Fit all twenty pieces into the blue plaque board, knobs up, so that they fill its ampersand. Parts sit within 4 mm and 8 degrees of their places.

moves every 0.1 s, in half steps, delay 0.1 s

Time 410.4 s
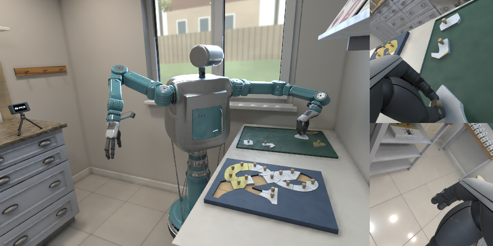C516 R413600487498600505494504400096t515488623i521606624m504606625e405517572 L667610547501600501594499535002t515465624i516441625m507456565e653552609

L477500453500462500500
L477500453500462500500
L477500453498464501500
L479500451498464501500
L479500451500462500500
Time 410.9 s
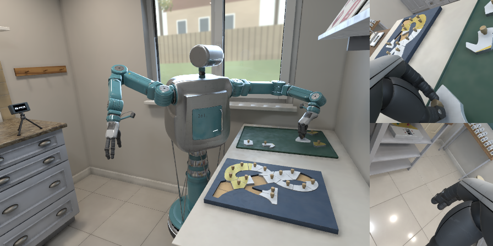C516 R413600487498600505494504400096t515488623i521606624m504606625e405517572 L661610535500600501577500564002t515465624i516441625m507456565e652552610

L477500453500462500500
L477500453499464498500
L477500453499464498500
L477498453500462500500
L477498453498462501500e503496486
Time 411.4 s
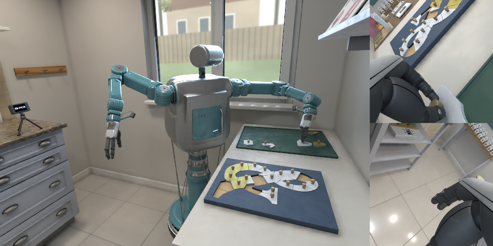C516 R413600487498600505494504400096t515488623i521606624m504606625e405517572 L655610521501600501550499586002t515465624i516441625m507456565e653553609

L477500453498462501500
L477500453500462500500
L477500453500464500500
L477500453500464500500
L476500454500462500500
